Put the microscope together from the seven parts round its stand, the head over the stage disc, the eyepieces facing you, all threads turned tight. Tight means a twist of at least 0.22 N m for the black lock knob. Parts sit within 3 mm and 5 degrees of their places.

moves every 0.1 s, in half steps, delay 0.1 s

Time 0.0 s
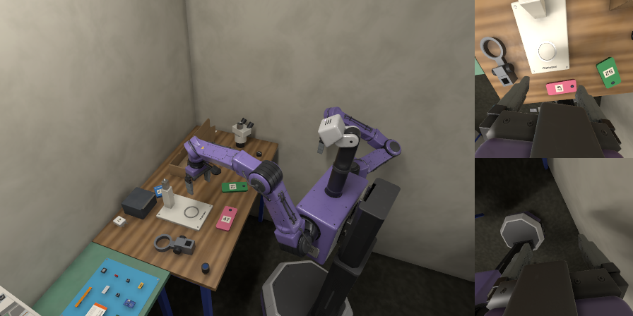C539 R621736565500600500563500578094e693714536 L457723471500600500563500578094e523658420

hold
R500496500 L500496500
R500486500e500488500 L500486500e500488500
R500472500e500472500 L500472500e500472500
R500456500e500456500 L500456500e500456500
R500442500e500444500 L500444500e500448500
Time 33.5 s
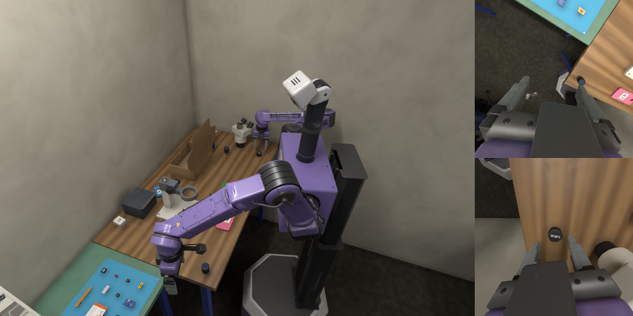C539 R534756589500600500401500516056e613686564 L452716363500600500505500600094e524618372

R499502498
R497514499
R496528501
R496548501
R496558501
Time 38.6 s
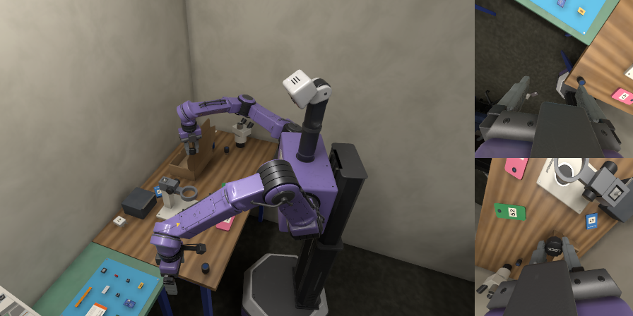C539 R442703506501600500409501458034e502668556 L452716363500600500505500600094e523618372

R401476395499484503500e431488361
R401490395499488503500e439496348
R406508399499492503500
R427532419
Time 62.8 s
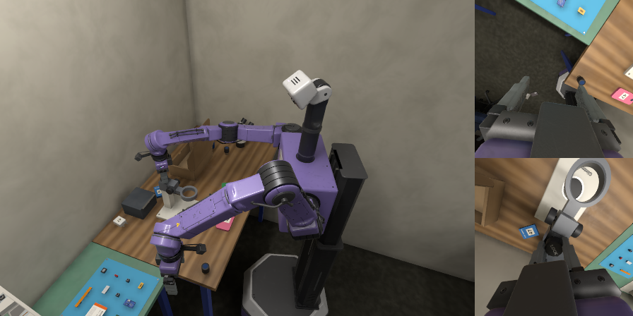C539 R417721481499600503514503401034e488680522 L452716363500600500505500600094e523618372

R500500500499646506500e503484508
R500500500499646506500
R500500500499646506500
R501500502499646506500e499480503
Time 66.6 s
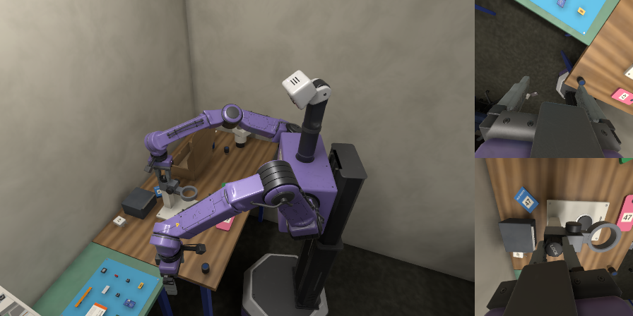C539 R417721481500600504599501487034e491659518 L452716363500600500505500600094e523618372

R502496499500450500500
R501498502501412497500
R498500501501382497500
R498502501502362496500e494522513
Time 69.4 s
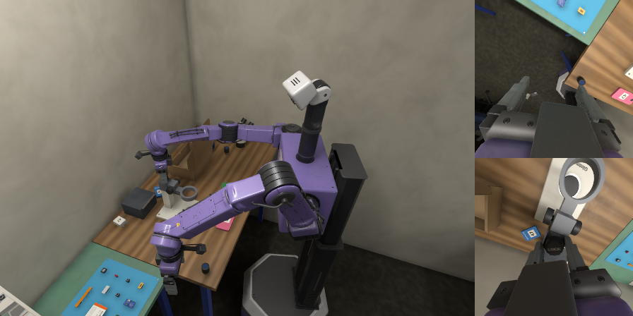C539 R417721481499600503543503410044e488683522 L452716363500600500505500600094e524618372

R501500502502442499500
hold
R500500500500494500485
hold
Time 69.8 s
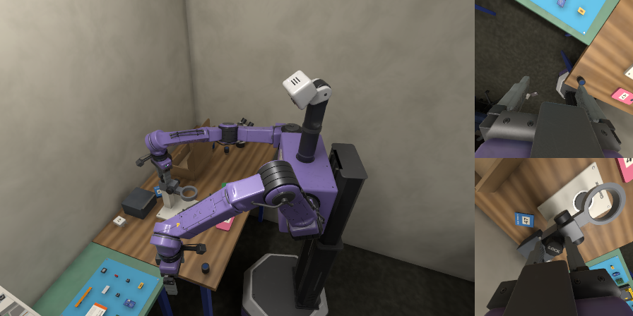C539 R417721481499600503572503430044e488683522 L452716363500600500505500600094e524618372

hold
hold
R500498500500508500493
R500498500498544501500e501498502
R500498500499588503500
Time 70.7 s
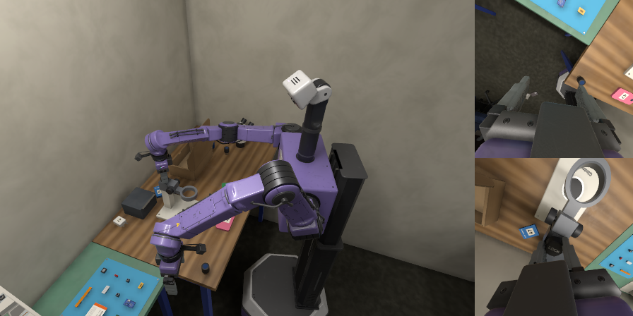C539 R417721481499600503514503401034e488681522 L452716363500600500505500600094e523618372

R500498500499646506504
R500498500499640506500
R498498501499616506500
R499498503499588506500e498490504
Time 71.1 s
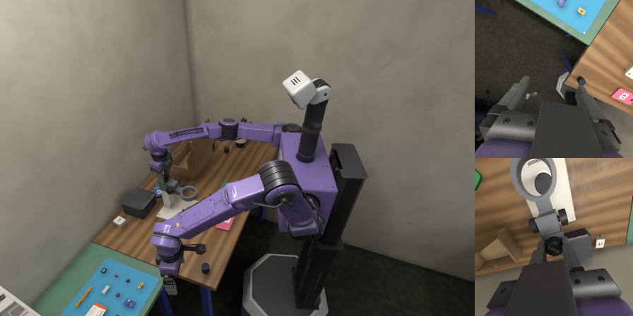C539 R417721480499600504440503420034e488677522 L452716363500600500505500600094e523618372

R499498503498564504500
R499498503499554503500
R501498502499550503500
R501498502499548503500
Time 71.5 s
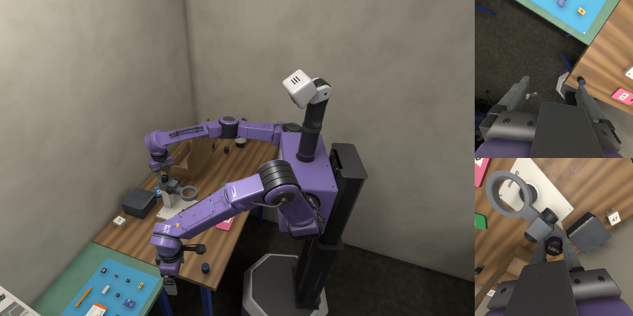C539 R417721480499600503414501449034e488676523 L452716363500600500505500600094e523617372

R501498502499548503500
R501498502499548503500
R501498502499548503500e502498503
R501498502501548504500
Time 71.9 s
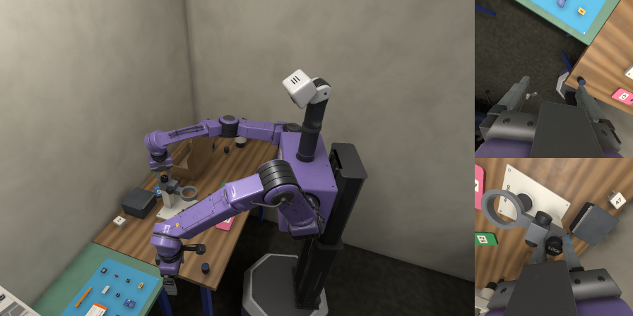C539 R417721480500600503404500473034e488675523 L452716363500600500505500600094e523617372

R501498502501548504500
R501498502501552504500
R501498502501578504500
R501498502499602506500e503484505
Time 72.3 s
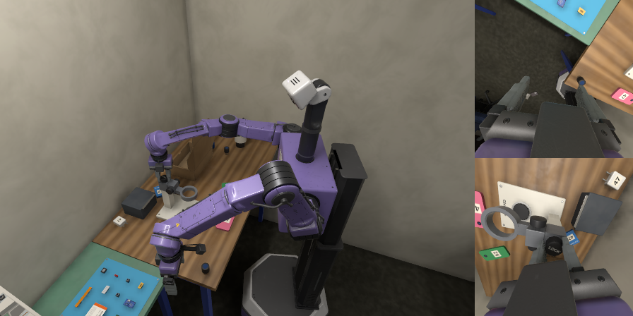C539 R417721480499600503400499501034e489674523 L452716363500600500505500600094e523618372

R501498502499600506500
R501498502501582504500
R502498503499562503500
R502498503499552503500
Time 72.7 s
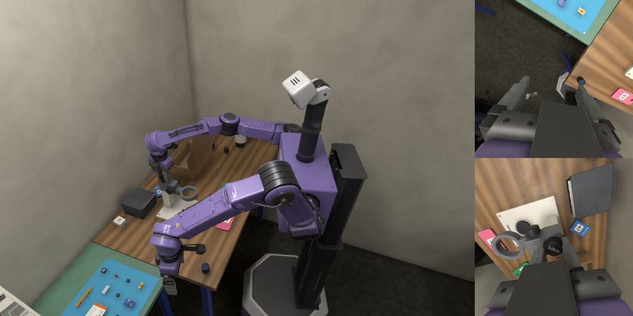C539 R417721480499600503413498550034e489671523 L452716363500600500505500600094e524618372

R502498503499548503500e501494504
R502498503501554502500
R502498503501578504500
R503498501501608504500e503482498
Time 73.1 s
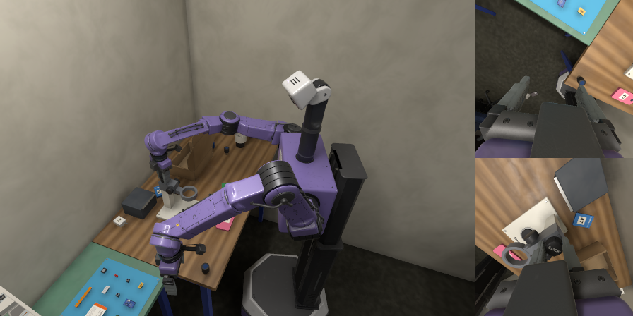C539 R417721480499600503432498573034e489670523 L452716363500600500505500600094e523618372

R503498501501630504500
R503498501501640504500e504480495
R503498501501644504500
R503498501499646506500e501480494
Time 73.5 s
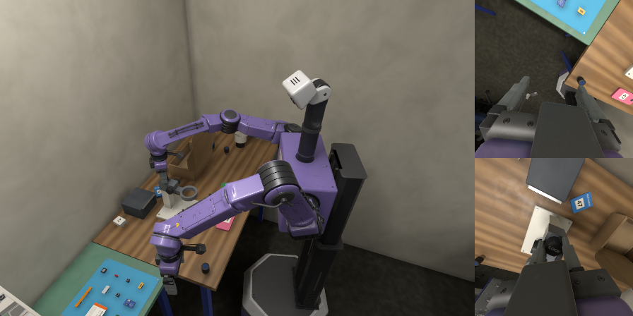C539 R417721480499600503494497600034e489667522 L452716363500600500505500600094e523618372

R503498501499646506500
R503498501499646506500
R503498501499646506500e508476494
R503498501499640506500
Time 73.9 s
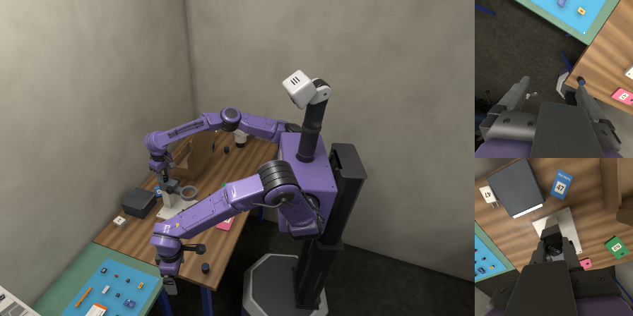C539 R417721481499600504568498573034e490663520 L452716363500600500505500600094e523618372

R503498501499616506500
R503496501499586506500
R502496499499564506500e503490501
R502496499499554503500
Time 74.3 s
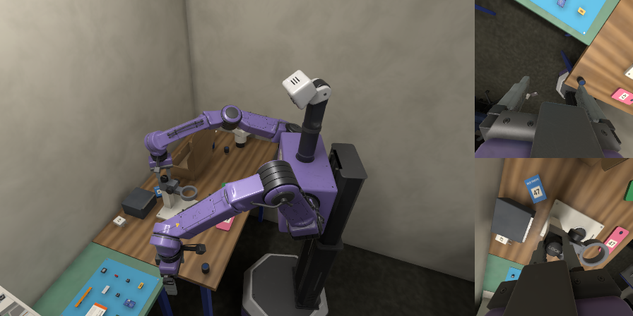C539 R417721481499600504598500520034e491661519 L452716363500600500505500600094e523618372

R502496499499550503500
R502496499499546503500
R502496499499532503500
hold
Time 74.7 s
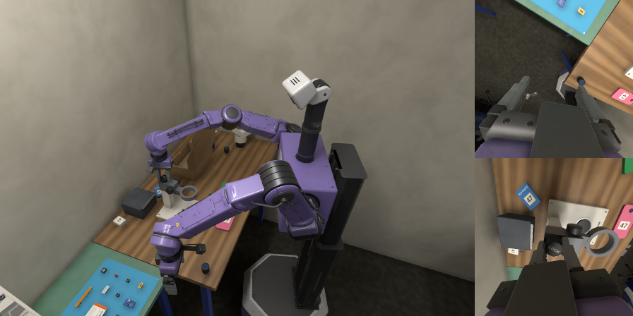C539 R417721481500600503600501493034e491660519 L452716363500600500505500600094e524618372

R503498501500492500500
hold
hold
R502498499
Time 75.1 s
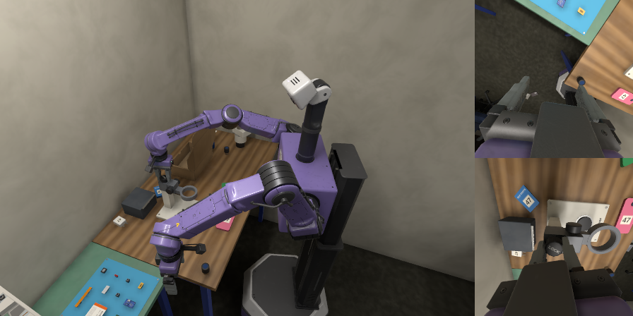C539 R417721481500600503600501493034e491660519 L452716363500600500505500600094e524618372

hold
R502498499500498500490
R502498499500502500500
R502498499500506500500
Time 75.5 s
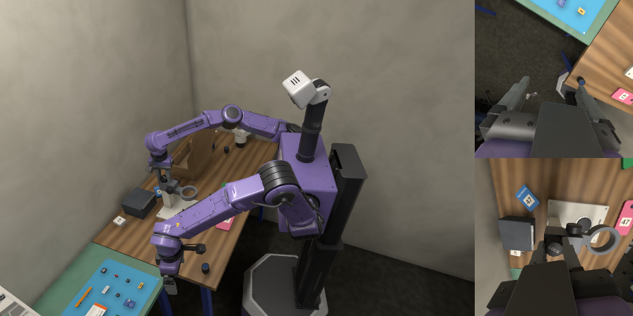C539 R417721481500600503600501493033e491660519 L452716363500600500505500600094e524618372

R502498499500510500500
R502498499500514500500
R502498499500516500500
R502498499500516500500
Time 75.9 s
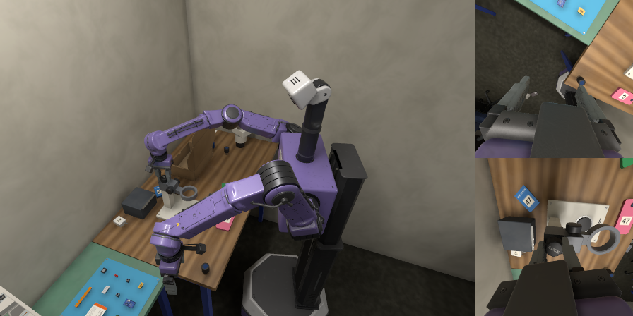C539 R417721481500600503600500490033e491660518 L452716363500600500505500600094e524618372

hold
hold
hold
hold
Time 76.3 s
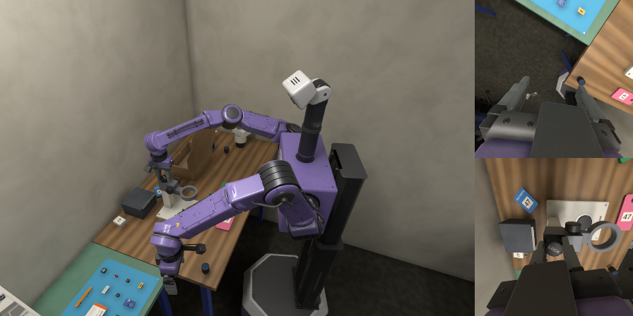C539 R417721481500600503599500486033e491660518 L452716363500600500505500600094e524618372

R502498499500504500517
hold
hold
hold
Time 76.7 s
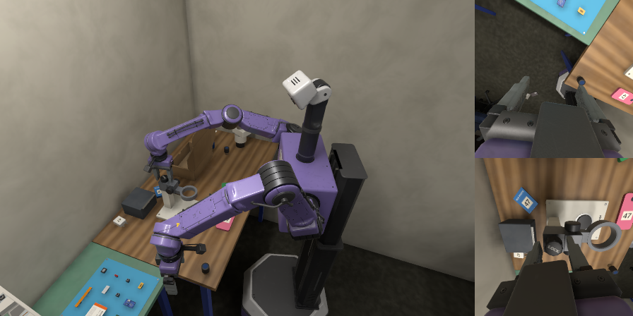C539 R417721480500600503599500485050e491659518 L452716363500600500505500600094e524618372

R499492503
R499478503
R503456505
R509434513e513472516
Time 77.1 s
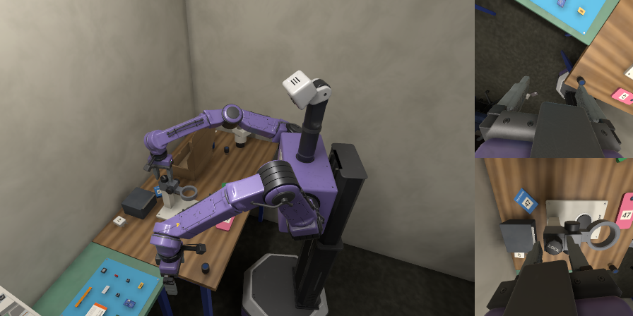C539 R417718481500600503599500484050e491658518 L452716363500600500505500600094e524618372

R522420533498506501500e523448538
R537414559498516501500e542422559
R554420584498530501504e561400570
R565428601497542499500e579390568
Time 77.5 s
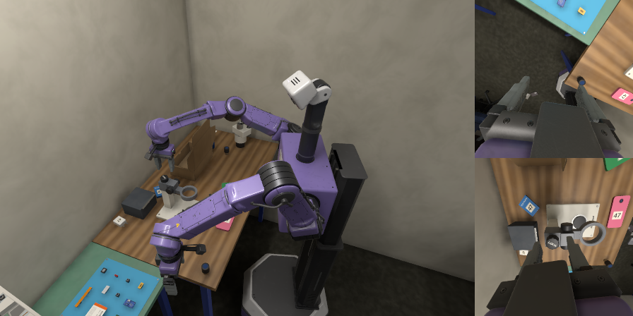C539 R422705488499600503597501478054e497648525 L452716363500600500505500600094e523618372

R572438611497550499500e590392560
R575444616496556498500e599398547
R577452619496558498500e604406534
R578458624497558499500e604414519
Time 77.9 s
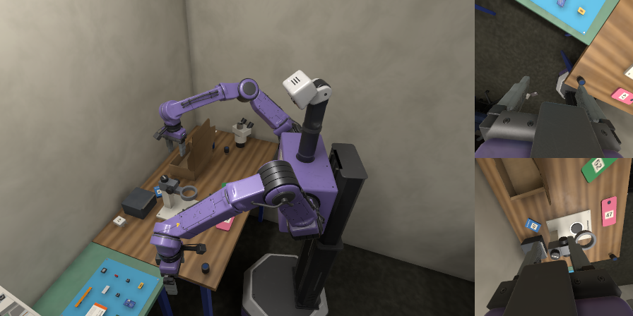C539 R432697503499600502589501455054e508635532 L452716363500600500505500600094e523618372

R578464624497558499500e604422505
R579468625497558499500e600432491
R579472625497558499500e593440477
R580476627500558500500e584450463
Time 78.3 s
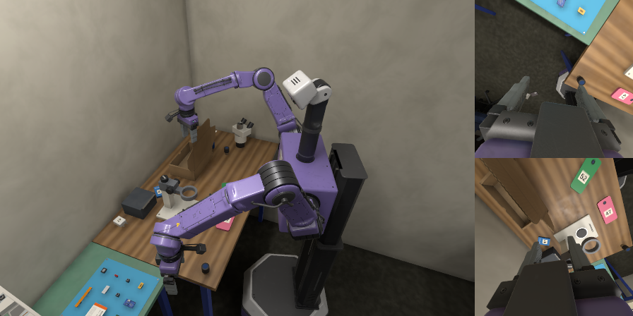C539 R446691525499600500568500427054e528619534 L452716363500600500505500600094e523618372

R580480627500558500500e571458455
R580484627502558499500e555466446
R580488627502558499500e540474442
R581494629502558499500e522482440
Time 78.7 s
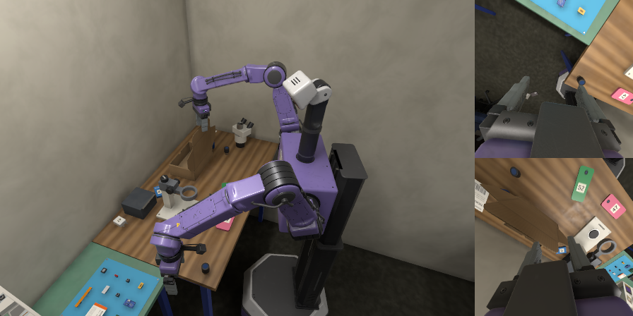C539 R458688545499600499542500409054e538613526 L452716363500600500505500600094e524618372

R581498629500558500500e507492442
R582504626500558500500e489498447
R582508626500556500500e473506456
R581514624502556499500e456514467
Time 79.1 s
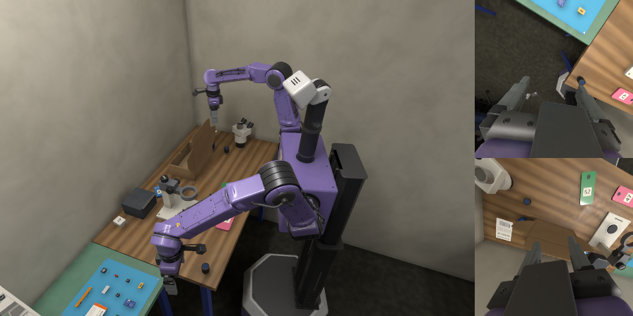C539 R471689565499600499511499401054e538612518 L452716363500600500505500600094e524618372

R581520624502556499500e443522480
R579526623502556499500e432528492
R578534621502556499500e423536508
R577542619502556499500e430538528
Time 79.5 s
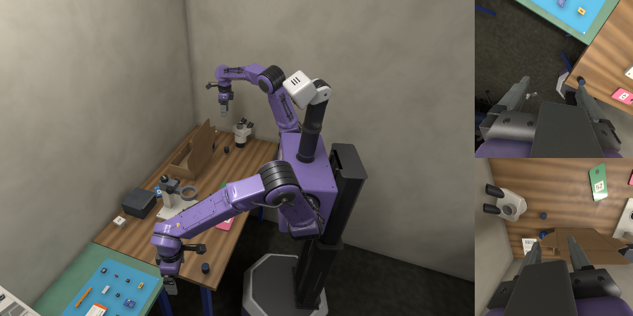C539 R484692584499600499480498402054e528616517 L452716363500600500505500600094e524618372

R575554616502556499500e442536551
R573564613502556499500e459534568
R570580605502556499500e468534579
R563594595502558499500
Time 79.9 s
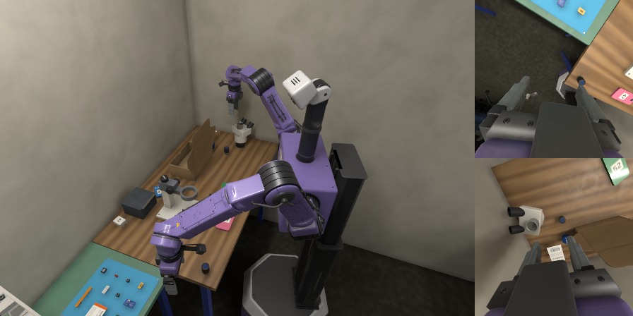C539 R496702602499600499451498413054e521621526 L452716363500600500505500600094e524618372

R550600575502552499500
R533596550502544499500
R519578528502530499500
R508558512
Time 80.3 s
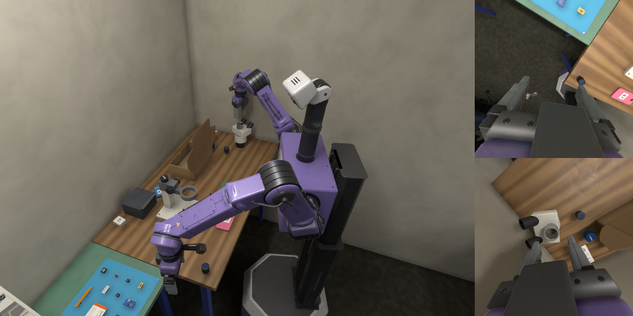C539 R503717612499600499431499428054e517628537 L452716363500600500505500600094e524618372

R502536503
R500522500502502499500
hold
hold
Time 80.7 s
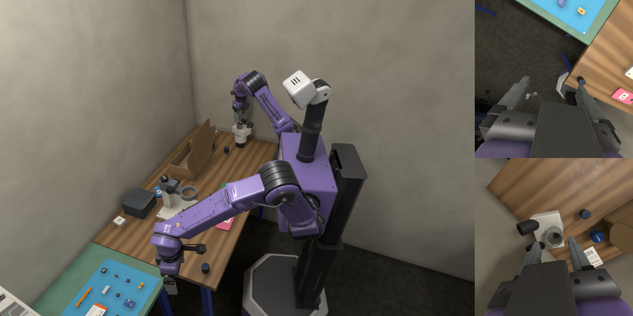C539 R503722612500600500428499430054e515629538 L452716363500600500505500600094e524618372

R500502500
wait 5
R502502499
hold
hold
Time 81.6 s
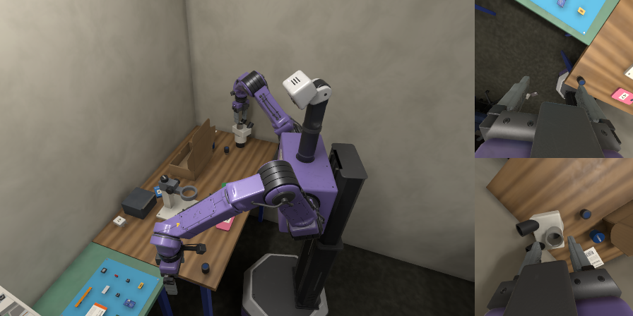C539 R503722612500600500428500430054e515630538 L452716363500600500505500600094e524618372

R500500500
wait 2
R500512500
R500526500
R499542498
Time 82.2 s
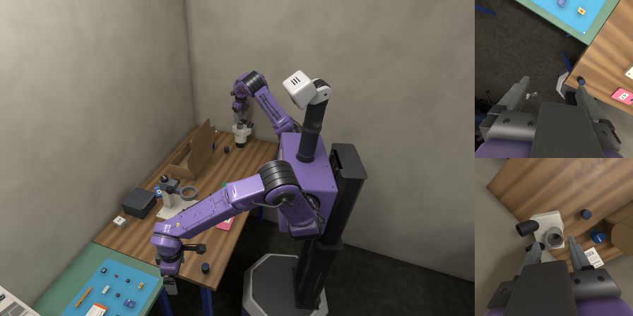C539 R503724612500600500428500430054e515630539 L452716363500600500505500600094e523618372

R497550499
R497548499
R500542500
R500528500
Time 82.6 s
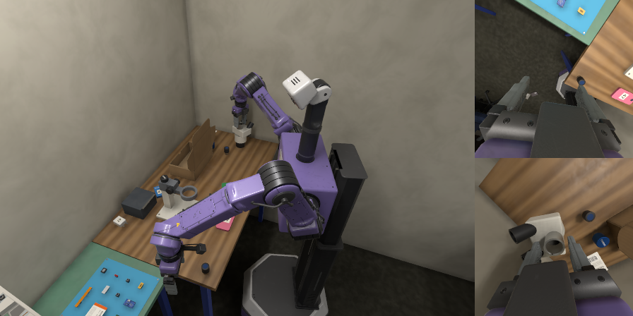C539 R503731612500600500428500430054e513633541 L452716363500600500505500600094e524618372

R500518500
hold
hold
hold
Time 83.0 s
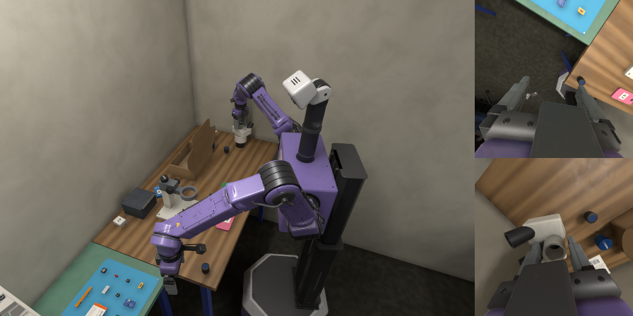C539 R502734612500600500428500430054e513634542 L452716363500600500505500600094e524618372

hold
R500500500500500500475
hold
hold
hold
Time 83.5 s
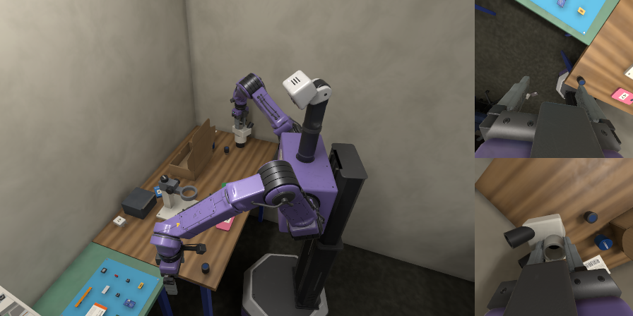C539 R502734612500600500428500430040e513634542 L452716363500600500505500600094e523618372

R500492500
R500476500
R497452495500488500500
R490422485500466500500
R481400472503444501500
R475386459503428501500
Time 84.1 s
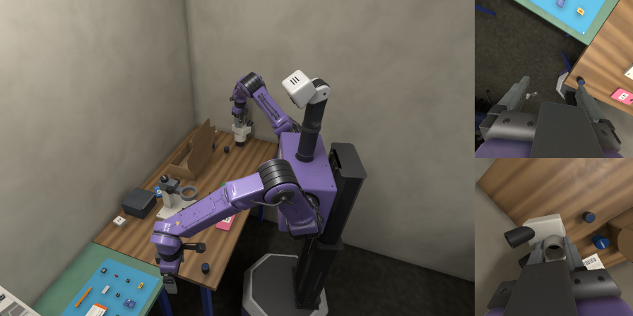C539 R501727612500600499435499424040e516629539 L452716364500600500505500600094e524618372

R468386452503422501500
R464390447500418500500e533458442
R461396445500418500500e533462445
R460400440500416500500e537464447
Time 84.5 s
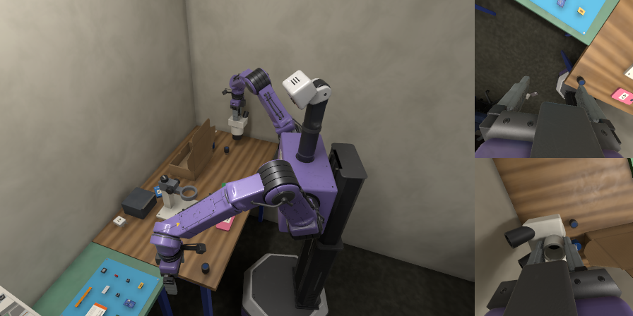C539 R496711604500600499473499404040e521622530 L452716363500600500505500600094e524618372

R458402437501416502500
R460402433501416502500
R459404431501418502500
R459406431501418502500e526482449
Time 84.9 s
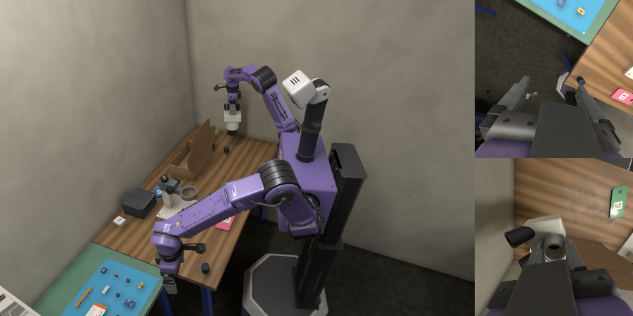C539 R490696594501600498519498402040e528617523 L452716363500600500505500600094e524618372

R458408430502418503500e519486446
R458410427502416503500e508494440
R456414423501416502500
R457416421501416502500
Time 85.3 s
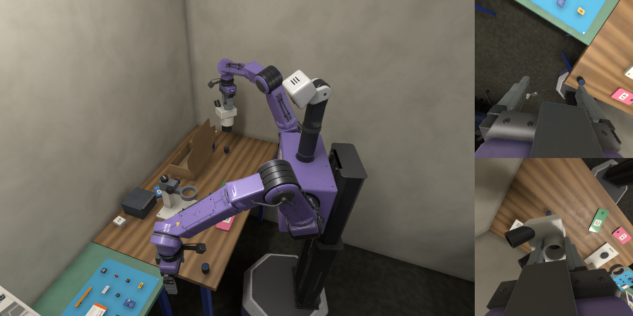C539 R483683584501600498560498420040e530615514 L452716364500600500505500600094e524618372

R456418419501418502500
R457418418502418503500
R458422415502418503500
R457424411502416503500
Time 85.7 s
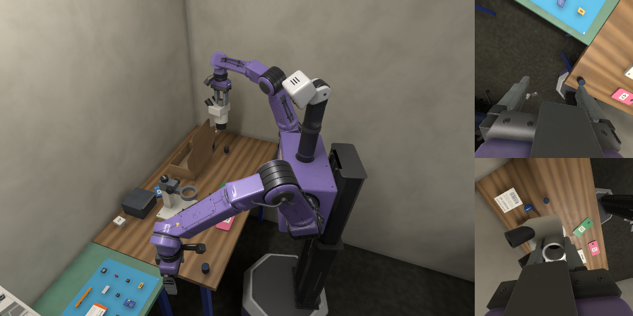C539 R477673573501600499587498450040e533614511 L452716363500600500505500600094e524618372

R456426409501416502500
R455430407499416503500
R457434406499418503500
R457438404499418503500e506498491
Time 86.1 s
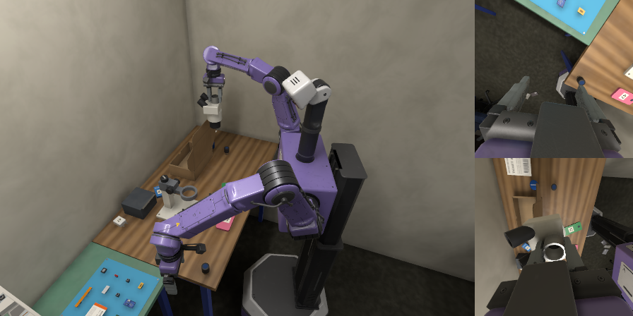C539 R469661557502600500600498500040e537613509 L452716363500600500505500600094e524618372

R459442402499418503500e501500490
R458446398499416503500
R459450395499416503500
R459456392498416501500
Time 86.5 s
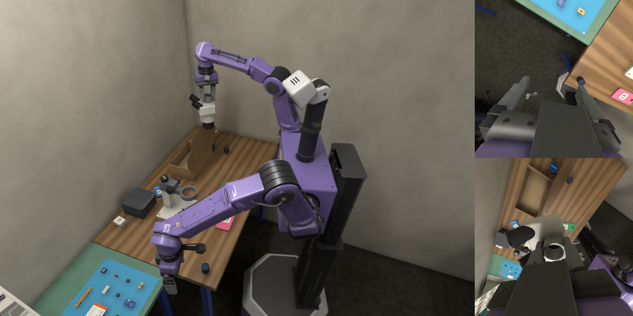C539 R462653542502600500590498544040e537613508 L452716363500600500505500600094e523618372

R461462391498416501500
R463468390497418502500
R464476389497418502500
R466482388497418502500
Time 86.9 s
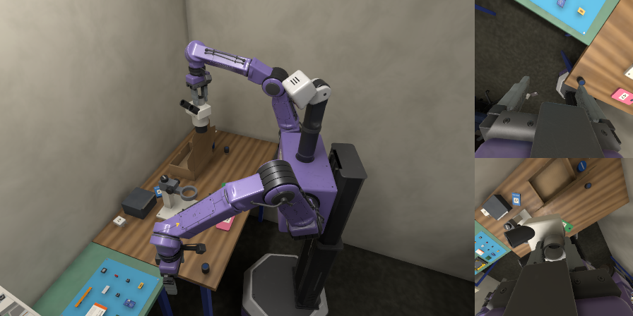C539 R456648527502600501565498576040e535614507 L452716363500600500505500600094e524618372

R468490387498418501500
R468500387498418501500
R472510389498418501500
R474522390498418501500
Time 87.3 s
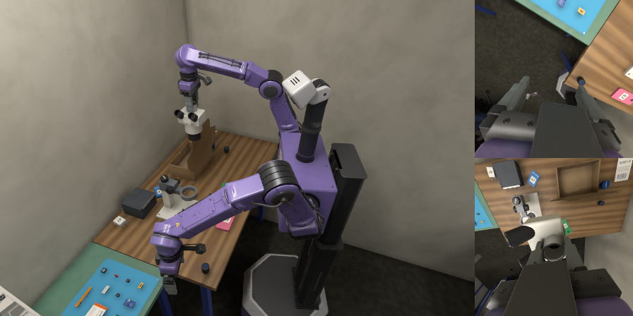C539 R449647507501600501519499598040e529616504 L452716363500600500505500600094e524618372

R479532394498418501500
R482542397498418501500e481514482
R485552402497418499500e482514491
R488564410497418499500e482512498
